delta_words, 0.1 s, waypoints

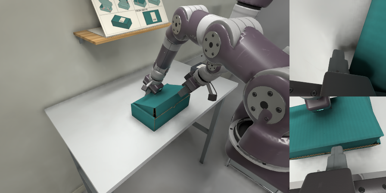R 161 426 625, -40 81 42, 73 1 69, 0. L 9 520 750, -28 91 30, 63 41 -66, 0. Base. Camera 1466, -1 58 82, 100 2 0

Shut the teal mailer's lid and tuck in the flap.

R left 25 up 10 away 20 tipaway 0 open 1 L left 3 down 6 away 1 tipleft 1 open 4 B500500500
